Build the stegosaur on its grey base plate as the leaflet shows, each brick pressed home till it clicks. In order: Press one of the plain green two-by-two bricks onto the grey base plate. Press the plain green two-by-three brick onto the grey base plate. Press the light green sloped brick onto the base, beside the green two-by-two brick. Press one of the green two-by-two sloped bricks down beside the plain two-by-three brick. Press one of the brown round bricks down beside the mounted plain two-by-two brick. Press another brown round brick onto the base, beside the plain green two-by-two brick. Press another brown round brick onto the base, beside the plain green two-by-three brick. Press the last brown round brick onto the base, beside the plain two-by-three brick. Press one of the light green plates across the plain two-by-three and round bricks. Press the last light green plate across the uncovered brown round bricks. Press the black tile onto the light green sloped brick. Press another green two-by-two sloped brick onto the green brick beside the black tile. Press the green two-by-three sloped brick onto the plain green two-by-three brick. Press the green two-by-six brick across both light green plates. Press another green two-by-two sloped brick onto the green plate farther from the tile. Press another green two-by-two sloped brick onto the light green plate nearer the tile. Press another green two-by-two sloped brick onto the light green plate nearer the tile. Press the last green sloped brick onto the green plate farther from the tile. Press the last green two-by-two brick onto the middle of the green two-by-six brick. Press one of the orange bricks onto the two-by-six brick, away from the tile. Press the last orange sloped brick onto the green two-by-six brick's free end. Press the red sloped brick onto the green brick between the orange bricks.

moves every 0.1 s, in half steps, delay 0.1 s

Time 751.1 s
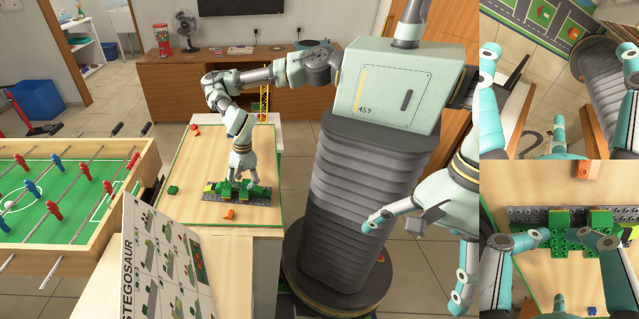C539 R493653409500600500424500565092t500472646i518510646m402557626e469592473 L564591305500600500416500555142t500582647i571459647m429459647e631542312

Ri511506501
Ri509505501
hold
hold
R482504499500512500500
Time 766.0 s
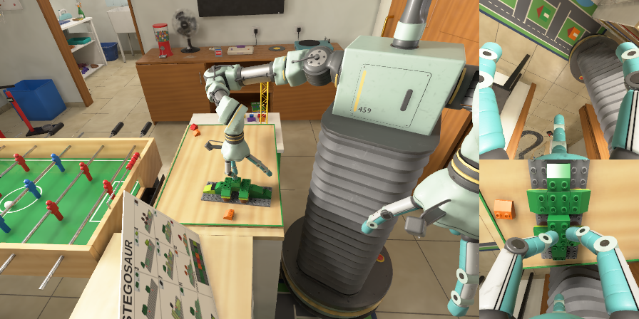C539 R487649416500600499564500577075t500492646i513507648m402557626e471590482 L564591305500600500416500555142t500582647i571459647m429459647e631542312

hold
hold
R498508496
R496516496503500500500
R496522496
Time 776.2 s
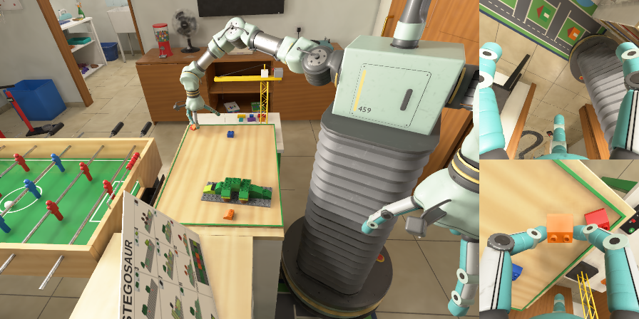C539 R438659525500600500500500600092t500476647i522513647m402557626e492558519 L564591305500600500416500555142t500582647i571459647m429459647e631542311

R511496477500486500500
R521492454500472500500
R535488425500456500500e527468518
R544486404500444500500
R553484385500430500500
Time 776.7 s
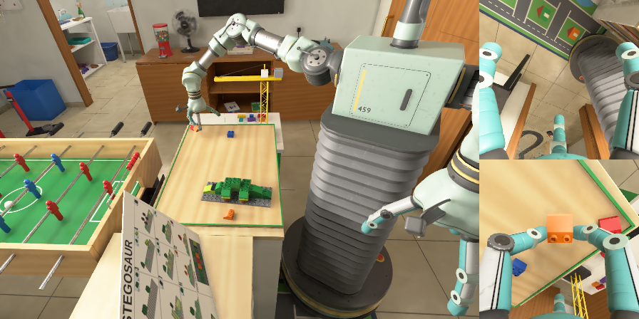C539 R442658517500600500483500599092t500476647i522513647m402557626e493555519 L564591305500600500416500555142t500582647i571459647m429459647e631542311

R561482371500420500500
R565480364500416500500
R567478359499414499500e507470496
R565478358499414499500e498478490
R567480359499412499500e491490486
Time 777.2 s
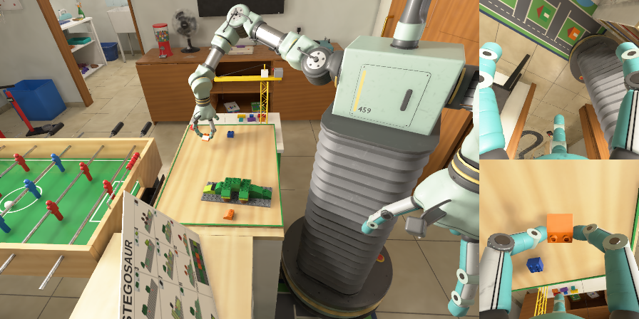C539 R455653490500600500431500572092t500476647i522513647m402557626e494547518 L564591305500600500416500554142t500582647i571459647m429459647e631542312

R567480359500412500500e484498482
R567480359500412500500e478510479
R568480358500414500500
R567480359499414499500
R567480359500414497500
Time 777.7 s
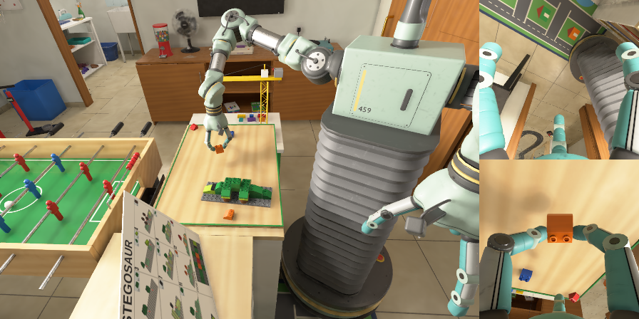C539 R469649461500600500401500515092t500476647i522513647m402557626e488550513 L564591305500600500416500555142t500582647i571459647m429459647e631542311

R565480358500412500500
R564482360500414500500
R563482364500416500500
R559486374500422500500e459644415
R553490385500430500500
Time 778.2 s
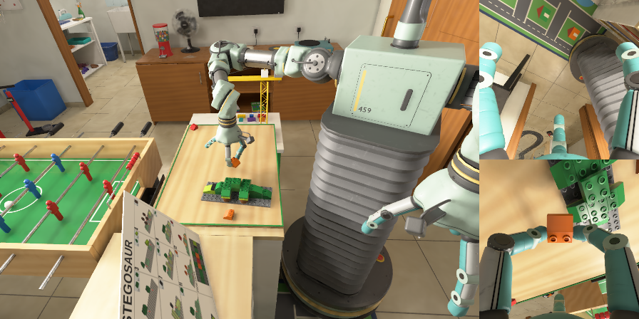C539 R484644429500600500415500448092t500476647i522513647m402557626e475580495 L564591305500600500416500555142t500582647i571459647m429459647e631542312

R541504410500444500500
R532518434500456500500
R519530463500472500500
R509532481500484500500
R501524493
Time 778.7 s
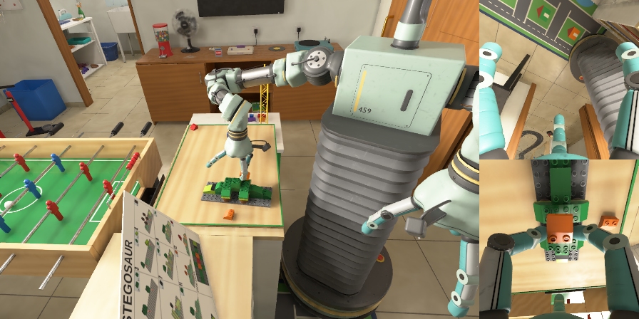C539 R490646416500600500434500425092t500476647i522513647m402557626e471593481 L564591305500600500416500555142t500582647i571459647m429459647e631542312

hold
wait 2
R501502496
hold
R501502496501500501500
R503504494503500503500
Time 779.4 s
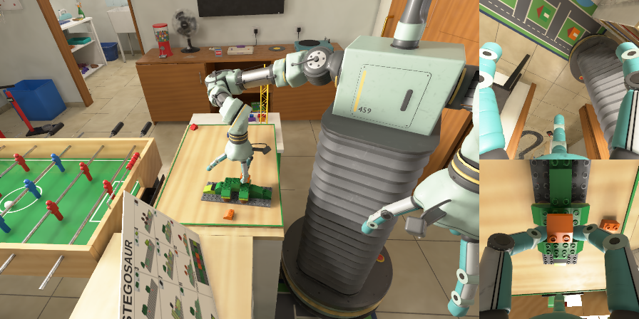C539 R491648416500600500435500424092t500476647i522513647m402557626e472595481 L564591305500600500416500555142t500582647i571459647m429459647e631542312

R504510493
R503522494
R501528496
R497528497e502488516
R497522497
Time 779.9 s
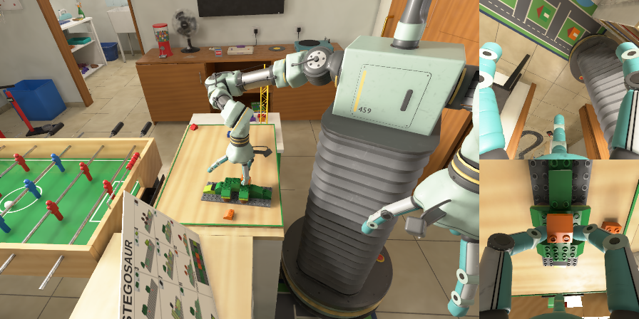C539 R491652416499600501435500424092t500476647i522513647m402557626e472596480 L564591305500600500416500555142t500582647i571459647m429459647e631542312

R494514497
R497510497
R497508497
hold
R497508497
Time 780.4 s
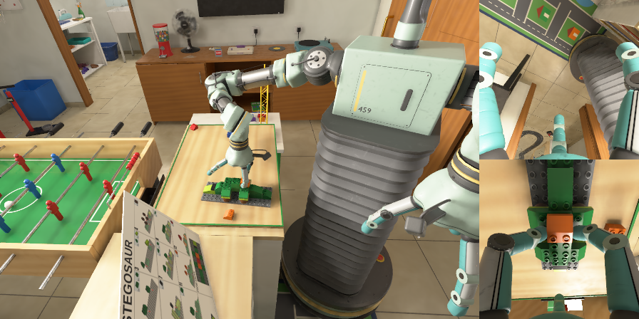C539 R490654416499600501435500424092t500476647i522513647m402557626e472596480 L564591305500600500416500555142t500582647i571459647m429459647e631542312

R498508496
R500508494
R501506493
hold
R500506494
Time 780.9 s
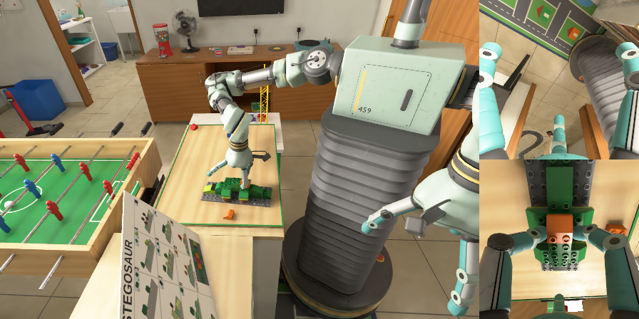C539 R490655416499600501435500424092t500476647i522513647m402557626e472596480 L564591305500600500416500555142t500582647i571459647m429459647e631542312

hold
R500506497
Rt500499500i500499500
hold
Rt500499500i499498500
Ri498496500
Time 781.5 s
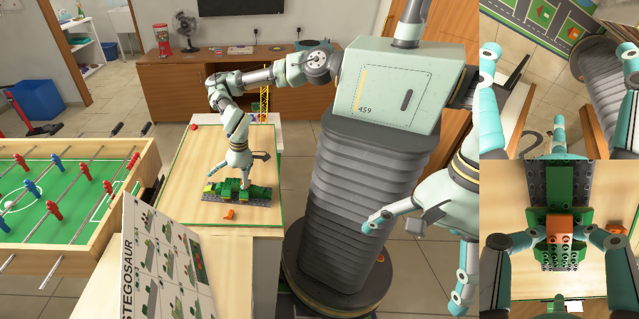C539 R490655416499600501435500424094t500474647i522514647m402557626e472596480 L564591305500600500416500554142t500582647i571459647m429459647e631542312

Rt500501500i497495500
Rt500490500i506502500
Rt500485499i510504499
Rt500486499i508504498
Rt500496499i506504499
Rt500504500i501502500
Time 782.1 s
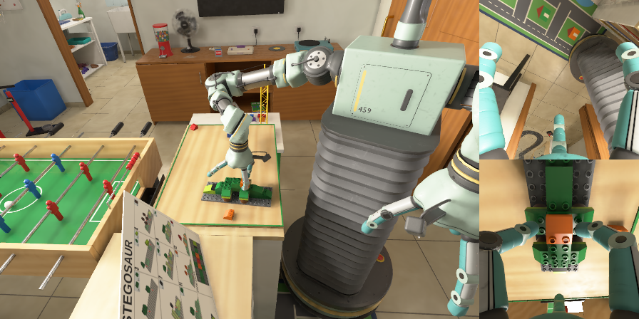C539 R490656416499600501435500424108t500461646i529516646m402557626e472596480 L564591305500600500416500555142t500582647i571459647m429459647e631542312

Rt500506501
Ri498500501
hold
Rt500501500i499499500
hold
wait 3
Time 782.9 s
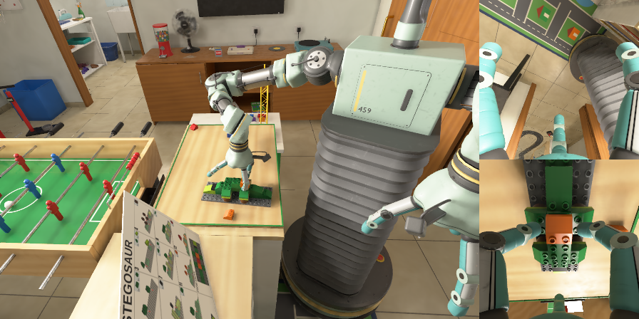C539 R490656416499600501435500424105t500466647i529517646m402557626e472596480 L564591305500600500416500555142t500582647i571459647m429459647e631542312

R500504497
hold
hold
R498502496
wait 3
R500490497
R501478496
R501468496
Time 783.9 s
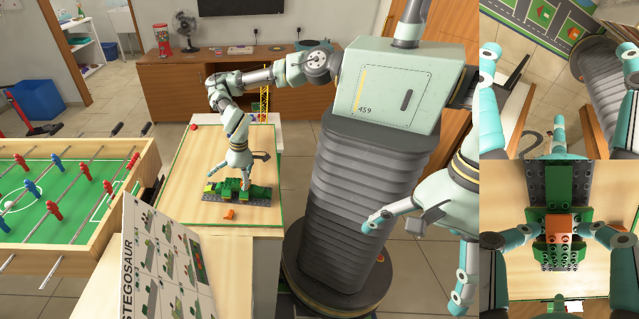C539 R490654416499600501435500424105t500466647i529517646m402557626e472596480 L564591305500600500416500555142t500582647i571459647m429459647e631542312

R504468496
R508476494500500497500
R514486494
R511494494
hold
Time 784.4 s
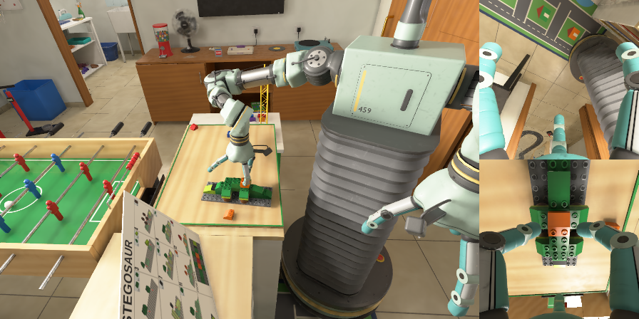C539 R492649415500600501435500424105t500466647i529517646m402557626e471594479 L564591305500600500416500555142t500582647i571459647m429459647e631542312

hold
R501502496
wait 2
Rt500511502i493496502
Rt500508504
Rt500510502i493496502
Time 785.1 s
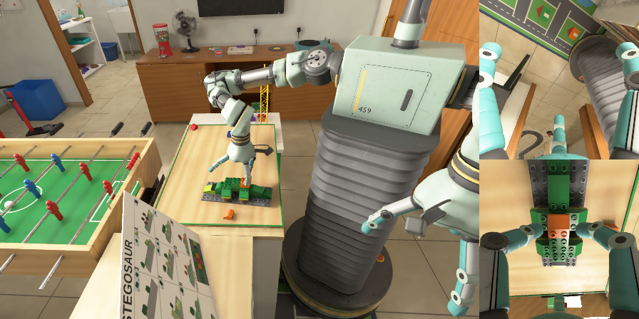C539 R492649415500600501435501424099t500471648i527515648m402557626e471594479 L564591305500600500416500555142t500582647i571459647m429459647e631542312

Rt500515498i493496501
Rt500517496i492495500
Rt500512497i490494499
Ri489494498
Rt500502500i491495498
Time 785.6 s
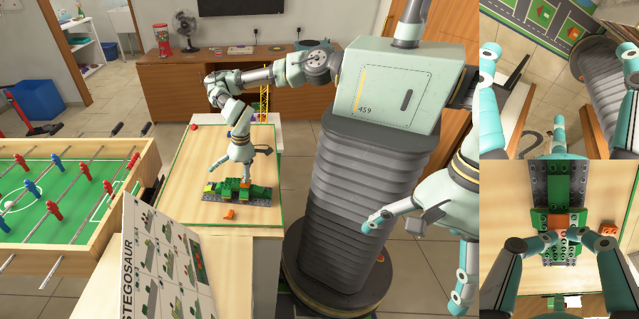C539 R492649415500600501435501424076t500491646i514508649m402557626e471594479 L564591305500600500416500555142t500582647i571459647m429459647e631542312

hold
hold
R500508497
R500514497499500499500
R501520499
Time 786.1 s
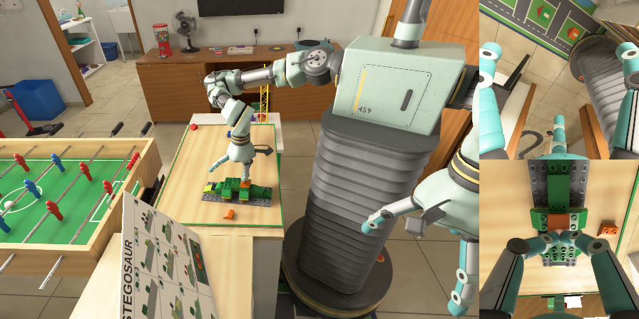C539 R492650415500600501435501424071t500492647i508505647m402557626e471595479 L564591305500600500416500555142t500582647i571459647m429459647e631542312

R501524499
R504530501
R506538503i499499499
R504534501i500498500
R503534500t500497502i501496501
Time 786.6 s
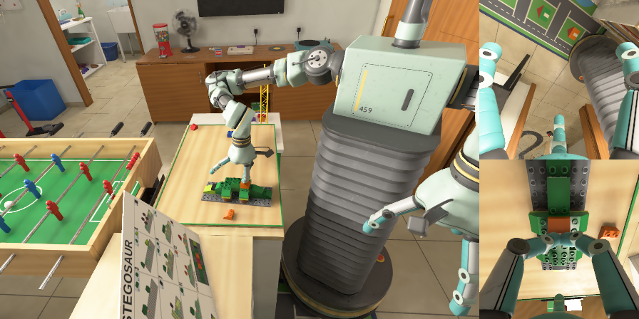C539 R493652415500600499435499424068t500495645i506506645m402557626e471595480 L565591305500600500416500555142t500582647i571459647m429459647e631542312

R501532499t500494504i502494502
R501532499t500492505i502491501
Rt500491506i503489501
R503532500
R501528499
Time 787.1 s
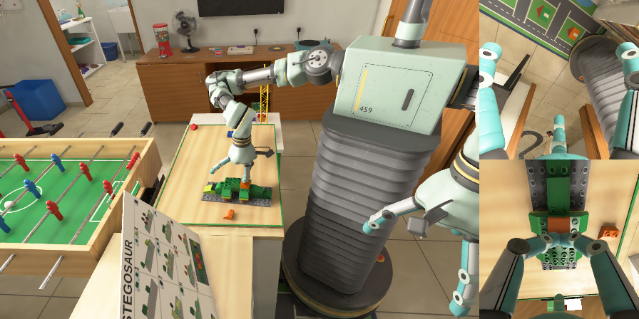C539 R493651415500600499435499424068t500494646i505504646m402557626e471595480 L565591305500600500416500555142t500582647i571459647m429459647e631542312

R500522500
R499514499
R497504497t500499499i502501500
R497492497t500501497
R499482499t500502496
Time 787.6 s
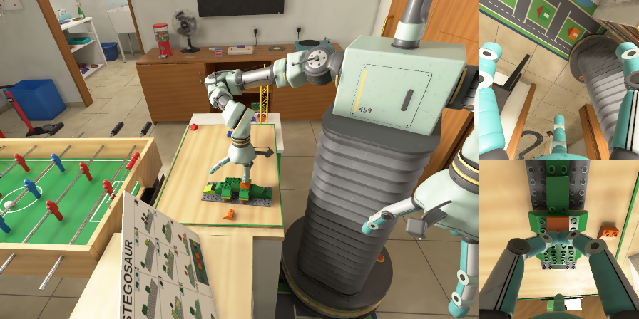C539 R493651415501600500435500424070t500491647i507503647m402557626e471595479 L564591305500600500416500554142t500582647i571459647m429459647e631542312

Rt500501499
R501488499t500500502
hold
hold
hold
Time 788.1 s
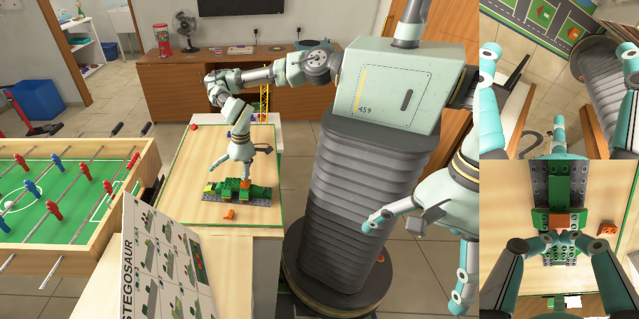C539 R493648415501600500435500424071t500492647i507505647m402557626e471594480 L564591305500600500416500555142t500582647i571459647m429459647e631542312

hold
Rt500490498i508504499
hold
Rt500490498i507504499
Rt500484501i508505500
Rt500484502i509505500
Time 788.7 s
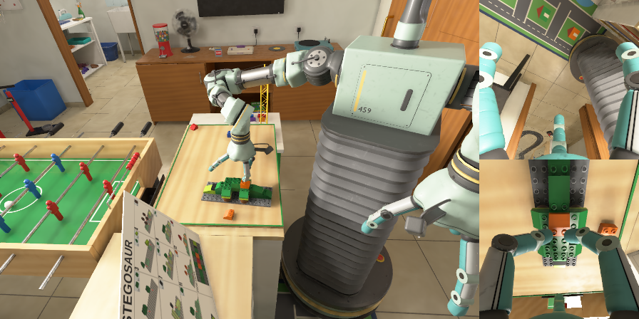C539 R492648415501600500435500424084t500481645i515509646m402557626e471593480 L564591305500600500416500555142t500582647i571459647m429459647e631542312

Ri510506501
Ri511506501
hold
hold
R494496486
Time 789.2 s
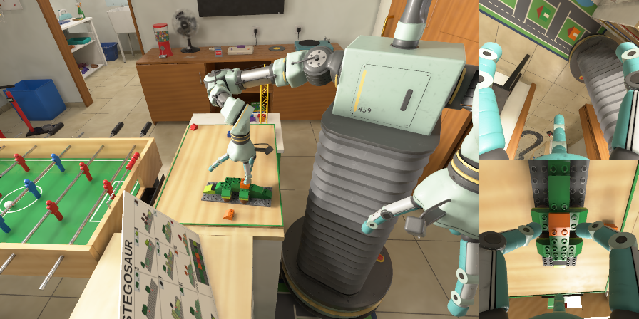C539 R492648415501600500435500424104t500466647i529516647m402557626e471593480 L564591305500600500416500555142t500582647i571459647m429459647e631542312

R487492474500502500500
R470500450501504501500
R458514430501506501500e492508456
R447532411500506500500e490506441
R441542403499508501500e490498435
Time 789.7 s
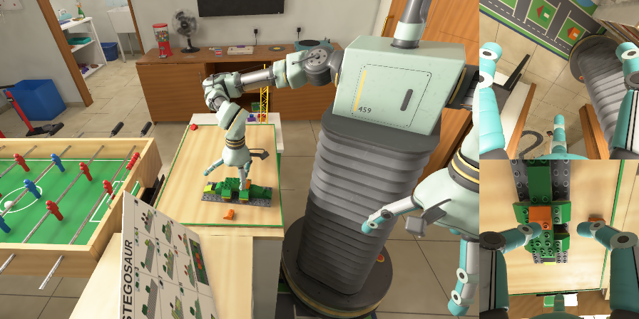C539 R486649405501600500433501425104t500466647i530517647m402557626e469596470 L564591305500600500416500555142t500582647i571459647m429459647e631542312

R447550411499508501500e491494439
R457552429500508503500e496498452
R472548454
R484540474
R493526487
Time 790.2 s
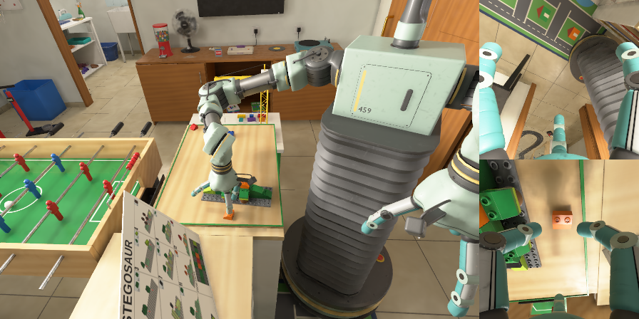C539 R478658392500600501430500429104t500466647i530517647m402557626e468596459 L564591305500600500416500555142t500582647i571459647m429459647e631542312

hold
hold
hold
hold
R500514497500502500500
R501524499
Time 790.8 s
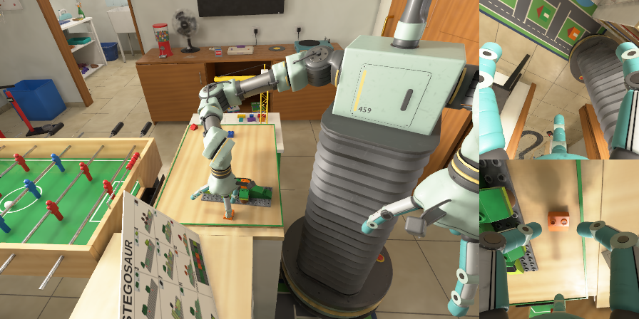C539 R477661391500600500430500429104t500466647i530517647m402557626e469598458 L564591305500600500416500555142t500582647i571459647m429459647e631542311

R501536499499502499500
R500540497
R500536497
R500528497
R500518497
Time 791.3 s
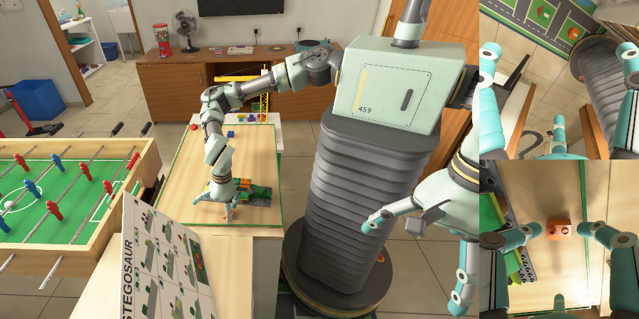C539 R477668391500600499429500429104t500466647i530517647m402557626e470601458 L564591305500600500416500555142t500582647i571459647m429459647e631542311

hold
hold
hold
Rt500509500i492495500
hold
hold
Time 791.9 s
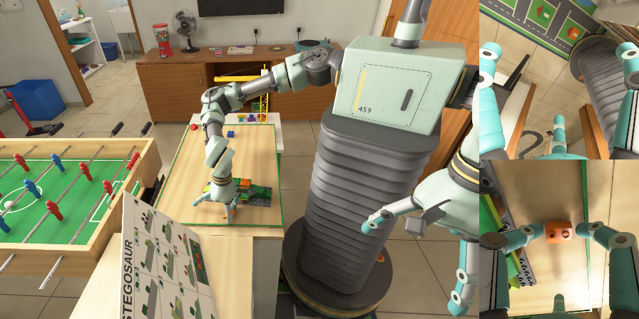C539 R478669391500600499429500429096t500473647i524514647m402557626e470602458 L564591305500600500416500555142t500582647i571459647m429459647e631542311

hold
Rt500504498i496498499
Rt500506497i495497499
Rt500507497i494496499
Ri493494498
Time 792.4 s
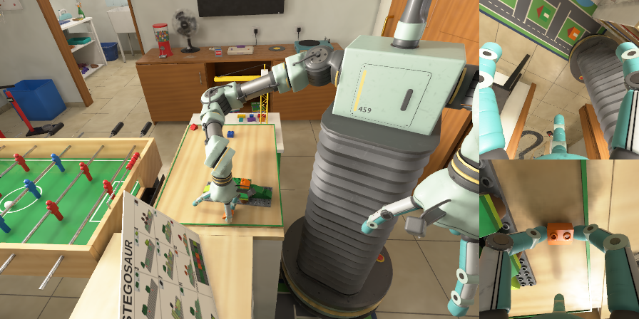C539 R478669391500600499429500429093t500476646i522514647m402557626e470601458 L564591305500600500416500555142t500582647i571459647m429459647e631542311

Ri493492497
Rt500504499i493491496
hold
hold
R500492497
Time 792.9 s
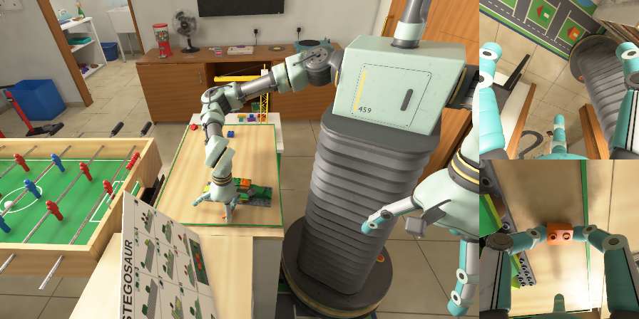C539 R477669391500600499429500429092t500476646i521513647m402557626e470601458 L564591305500600500416500555142t500582647i571459647m429459647e631542311

R500480497
R500464497
R500458497
R498460496
R500470497
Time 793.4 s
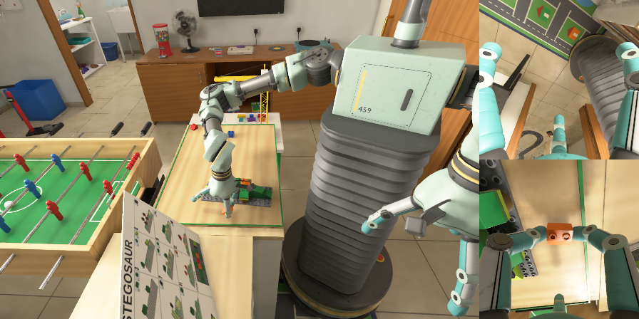C539 R477662391500600499429499429092t500476646i521513647m402557626e469599459 L564591305500600500416500555142t500582647i571459647m429459647e631542311

R500484497
R500494497
hold
hold
hold
R500500500501514499500
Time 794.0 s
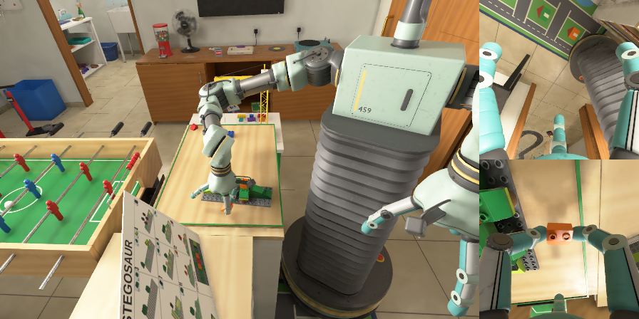C539 R477659391500600499429500429092t500476646i521513647m402557626e469597459 L564591305500600500416500555142t500582647i571459647m429459647e631542311

R500496506501526499500
R500494511501544501500
R500492514501556501500
R502490518501570501500
R501486520500580500500
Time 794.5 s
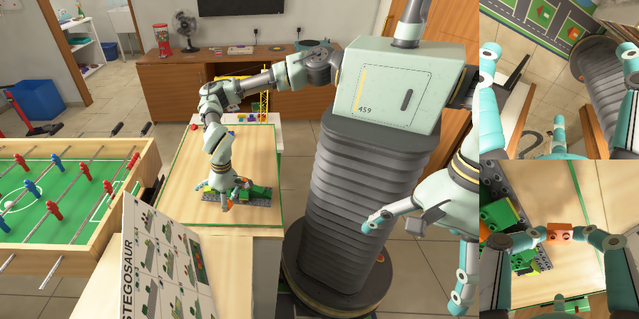C539 R478658394500600500413500450092t500476646i521513647m402557626e469597460 L564591305500600500416500555142t500582647i571459647m429459647e631542311

R501486523500584500500e504502540
R502484524500586500500e505504541
R502484524500586500500
R502484524501586501500
R502486524501588501500
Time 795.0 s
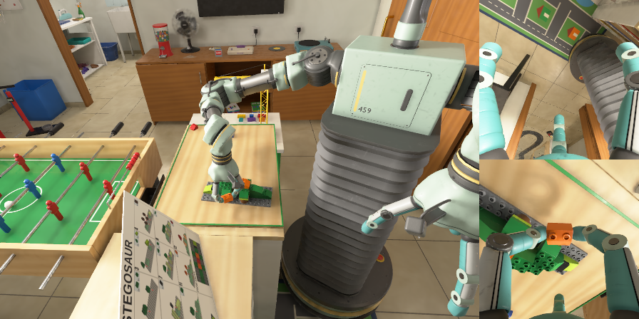C539 R478654400500600500401500517092t500476646i521513647m402557626e470598467 L564591305500600500416500555142t500582647i571459647m429459647e631542312

R502486524501588501500
R501486523500588500500
R501484523500586500500
R501484523500586500500
R502484524503586500500
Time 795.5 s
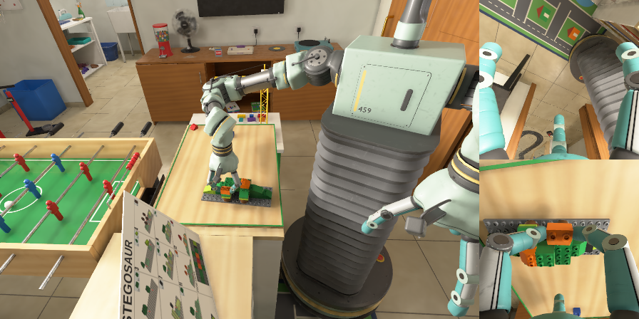C539 R478650405499600500427499569092t500476646i521513647m402557626e470598471 L564591305500600500416500555142t500582647i571459647m429459647e631542311

R503486523501588499500e508500535
R503486523500588500500
R502486524501588501500
R499486524501588501500
R501488525501586501500
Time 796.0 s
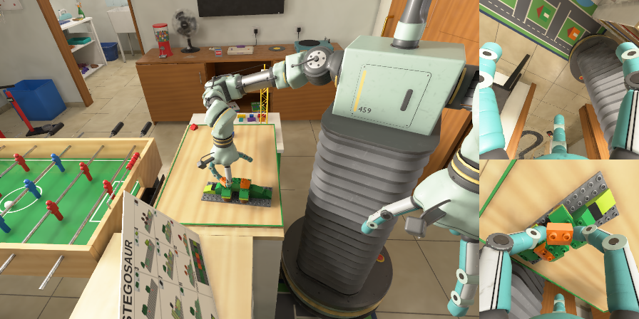C539 R479647411500600501484499599092t500476646i521513647m402557626e471598476 L564591305500600500416500555142t500582647i571459647m429459647e631542311

R502492524500586500500
R502496524500582500500
R502502521501576499500e512502539
R500508514503564500500
R502514507503552500500
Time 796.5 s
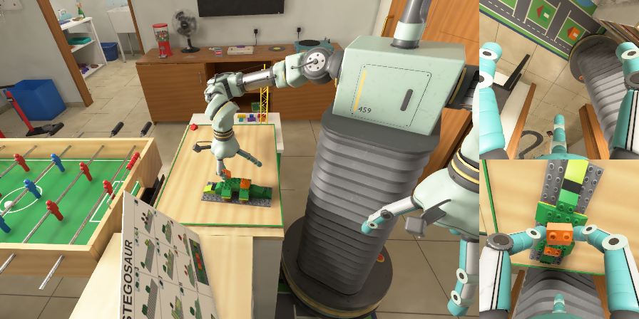C539 R479645417500600501543499590092t500476646i521513647m402557626e473598482 L564591305500600500416500555142t500582647i571459647m429459647e631542312

R500520500501534501500
R500522497500518500500
R500518494
R500510497500502500500
hold
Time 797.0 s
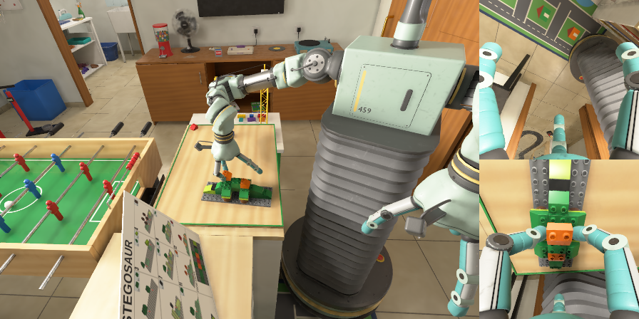C539 R479649418501600501560499580092t500476646i521513647m402557626e474601483 L564591305500600500416500555142t500582647i571459647m429459647e631542312

hold
R500502494
hold
R500504494
R498506493501500501500
R498512493503500503500
R498520493
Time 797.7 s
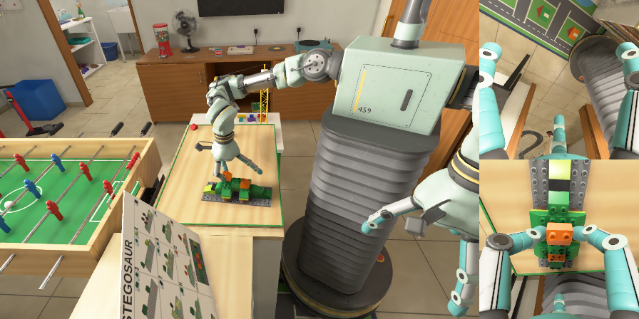C539 R479649418500600501560499580092t500476646i521513647m402557626e474602483 L564591305500600500416500555142t500582647i571459647m429459647e631542312

R500526494e505498515
R501528496e503492520
R504522496
R504516496
R504510496
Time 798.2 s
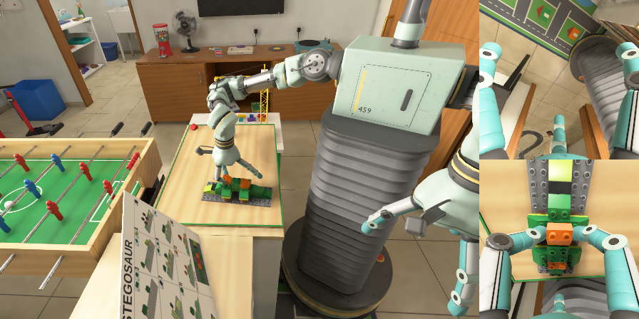C539 R479654418499600502560499580092t500476646i521513647m402557626e475603483 L564591305500600500416500555142t500582647i571459647m429459647e631542312

R503508494
R503508494
R501508496
R500508494
R500508494
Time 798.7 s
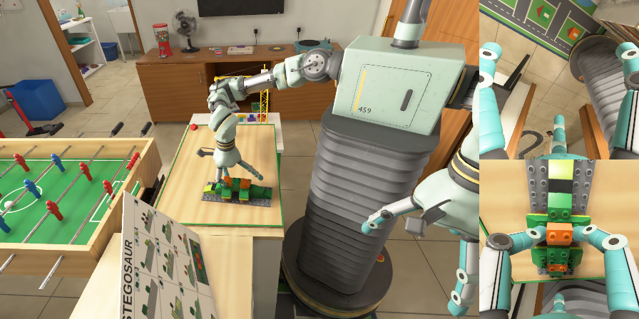C539 R480655417499600502560499580092t500475646i521513647m402557626e475603483 L564591305500600500416500555142t500582647i571459647m429459647e631542312

hold
R500506492
hold
R500508494
hold
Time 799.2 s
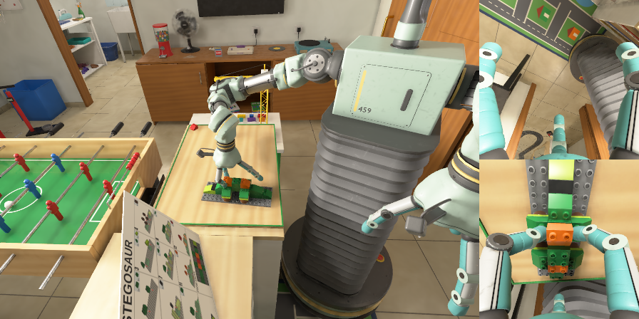C539 R480655417499600503560499580092t500476646i521513647m402557626e475604482 L564591305500600500416500555142t500582647i571459647m429459647e631542312

Rt500499501i501499500
Ri502498500
Rt500499501i502497500
Rt500500501i501495500
R500504497500500500500t500501500i500494500
Ri498493499
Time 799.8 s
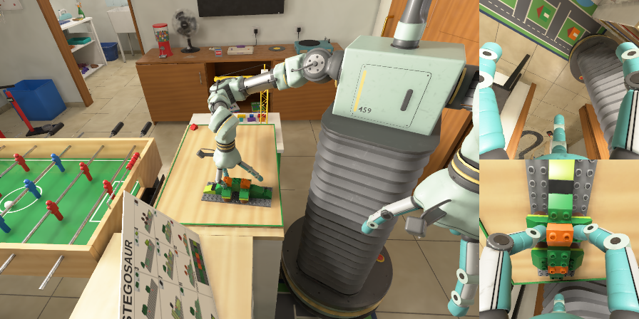C539 R480656417499600502560499580094t500475647i523513647m402557626e475604483 L564591305500600500416500554142t500582647i571459647m429459647e631542312

Rt500502499i496493499
Rt500491500i504499500
Rt500485499i508502500
Rt500486499i510503499
Rt500489499i509505499
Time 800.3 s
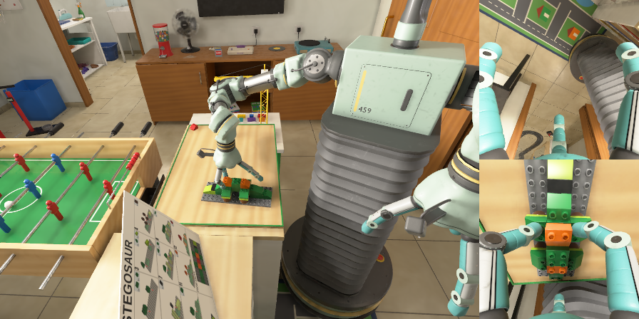C539 R480656417499600502560499580103t500464647i527512647m402557626e475604483 L564591305500600500416500555142t500582647i571459647m429459647e631542312

Rt500500501i509508500
Rt500506501i501504500
Ri496500500
Rt500505500
hold
